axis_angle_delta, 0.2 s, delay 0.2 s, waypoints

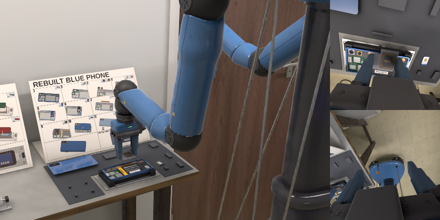R 634 -68 255, 0 0 -100, 0 -100 0, 94. L 442 294 70, 0 -1 -100, 18 -98 1, 46. Base. Camera -829 669 764, 86 -35 -37, -36 -93 3

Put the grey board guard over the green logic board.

right position: 0.0 0.0 0.0
left position: -5.0 5.1 -1.5; rotation: 1.00 -0.04 0.05 0.3; gripper: 4.3
base: 0.0 0.0 0.0
